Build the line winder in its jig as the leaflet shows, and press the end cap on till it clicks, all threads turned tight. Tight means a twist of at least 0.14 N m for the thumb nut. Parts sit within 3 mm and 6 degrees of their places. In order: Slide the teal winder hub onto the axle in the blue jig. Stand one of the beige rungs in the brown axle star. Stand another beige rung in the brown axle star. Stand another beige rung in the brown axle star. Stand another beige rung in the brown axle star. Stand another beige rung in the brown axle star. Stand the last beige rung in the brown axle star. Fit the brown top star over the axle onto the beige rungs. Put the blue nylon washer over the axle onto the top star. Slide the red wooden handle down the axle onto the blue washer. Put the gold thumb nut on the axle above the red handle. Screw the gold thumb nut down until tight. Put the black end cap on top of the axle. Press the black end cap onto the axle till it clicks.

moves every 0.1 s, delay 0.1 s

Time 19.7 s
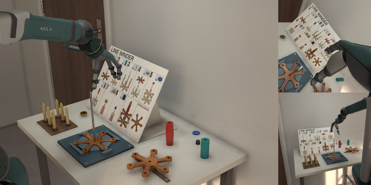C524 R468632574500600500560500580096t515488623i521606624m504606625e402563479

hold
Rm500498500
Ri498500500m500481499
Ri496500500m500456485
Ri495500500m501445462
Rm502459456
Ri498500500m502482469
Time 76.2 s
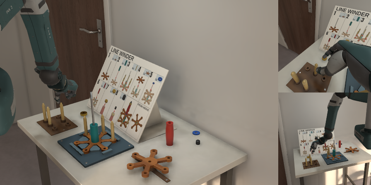C524 R419669619465586537573500569019t516522624i515570626m506543574e413542550

R492520508500498500500t500505500i500494500
R492521508500498500500t500504500i500494500
R494515506t499504500i500494500
R497507503t499504500i500494500
Rt500504500i501493500
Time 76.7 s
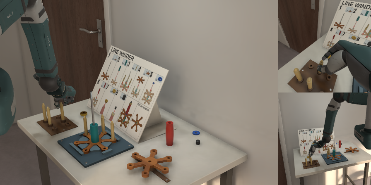C524 R415677622464586537571500570010t515528624i515562626m506543574e411550552

Rt500504500i501493500
R500500500t500504500i501493500
Rt500504500i501493499
Rt500502500i500496499
Rt501506498i501493497m500500499
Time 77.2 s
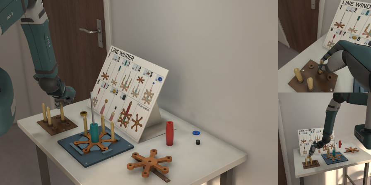C524 R415677622464586537571500570003t515531625i516555626m506543574e411550552

Rt501510497i501490496m500500497
Rt501511496i502490496
Rt501512496i502489496m500500497
R500498500t501512497m500500497
R500491500t501511497m500500497
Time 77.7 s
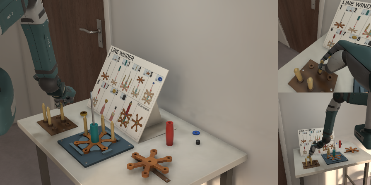C524 R415677622464586537571500570002t515532624i516555626m506544570e411550552

R500482498
R500479492m500500497
R501480483
R501485467500502500500
R502489452500503500500m500500497
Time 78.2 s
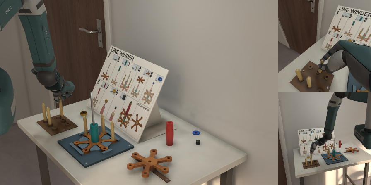C524 R416668612464586537572500569002t515532624i516555626m506544566e411540549

R505493444500504500500
R508496443500505500500
R512499443500506500500m500501498
R517500445500508500500
R523502447499510500500
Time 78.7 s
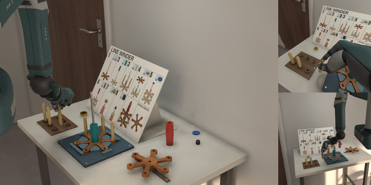C524 R423666584469585542579500561002t515532624i516555626m506545563e418535545

R528503450499511500500
R534504454500513500500
R540505458500515500500
R546505464500516500500
R550505470499516500500
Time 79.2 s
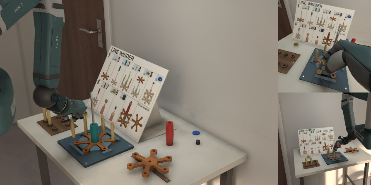C524 R443668564479585548592500539002t515532624i516555626m506545563e435538539

R553506478499515500500
R551507485500513499500
R541507491500509499500
R528506495500506499500
R515503497
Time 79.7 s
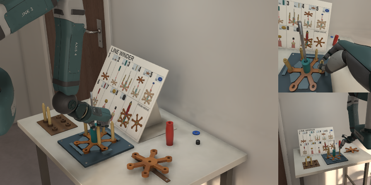C524 R463671559488585550597500524002t515532624i516555626m506545563e449540530

R506501498
hold
hold
R501504500
R502509500
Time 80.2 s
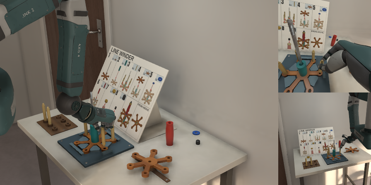C524 R464672559489586550597499523002t515532624i516555626m506545563e450541530

R501512500
R500511499
R500506500
hold
hold
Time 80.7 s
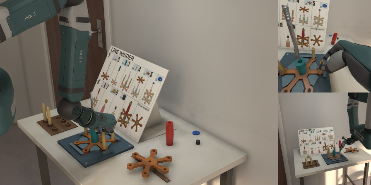C524 R465676559489586550597499523002t515532624i516555626m506545563e451545531

Rt500508498i501492498
Rt500503499i500497499
Rt500499500i500501500
Rt500497500i500503500
Rt500495500i500505500
Rt500485500i499519499m500499505
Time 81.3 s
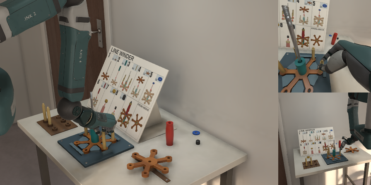C524 R465676559489586550597499523007t515529624i516558626m507545563e451545531

Rt500489500i499516499m500499504
Rt500495500m500499508
Rt500501500i500503500m500500506
Rm500500506
R500499499
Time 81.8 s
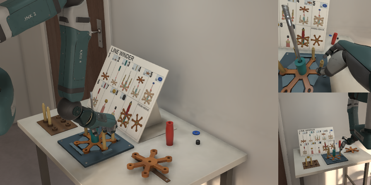C524 R465676559489586550597499523023t515520624i515573625m507543571e451545531

R501492495500501501500i500499500
R501485490500502501500
R497479486500502500500m500500501
R489477485
R475478491500497500500
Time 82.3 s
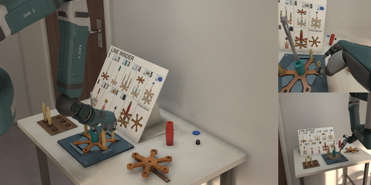C524 R464669555490586550598500520022t515521624i515573625m507543574e450538528

R462481500500492500500
R453486513500488500500
R451491523500485500500
R452495533500484500500
R454498538500483501500
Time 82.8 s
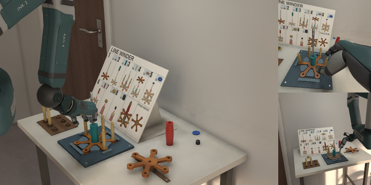C524 R441662560480586547591499540022t515521624i515573625m507543574e436532535

R458500543500484501500
R461501546500485500500
R464502548501486500500
R467503550501488500500
R470504551500489501500
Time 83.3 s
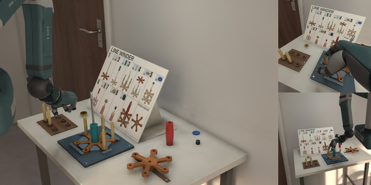C524 R423662580469586541580499561022t515521624i515573625m507543574e418531543

R472505552500490501500
R475507552500492500500
R479510550500493500500
R484511540500495500500
R489511527500497500500
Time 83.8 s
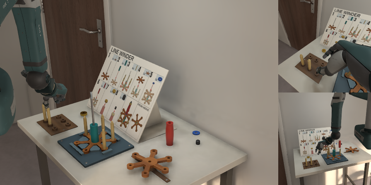C524 R409666605463586535569500572022t515521624i515573625m507543574e408537548

R494507513501498500500
R498503504
hold
hold
hold
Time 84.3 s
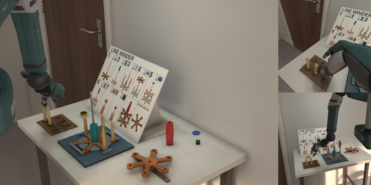C524 R407669610462586535568500574022t515521624i515573625m507543574e407540550

hold
R496510504500499500500t500505500i500496500
R491520507500498500500
R490522508500498500500t500505500i500496500
R493516506t500504500i500496500
R497507503500499500500t500504500i500496500
